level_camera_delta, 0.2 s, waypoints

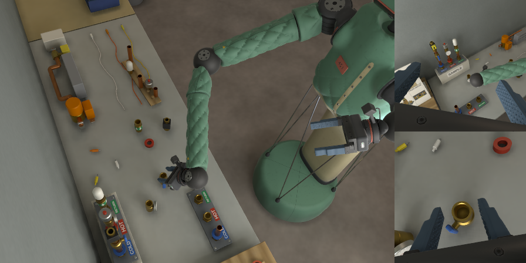R -47 1435 645, -60 71 37, 52 -1 85, 51. L 386 862 510, -92 38 2, 18 37 91, 110. Base. Camera 1523, 5 86 51, 100 -6 0

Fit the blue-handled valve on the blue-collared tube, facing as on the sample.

R494520505500500500500 L500500500500500500500 B500500500
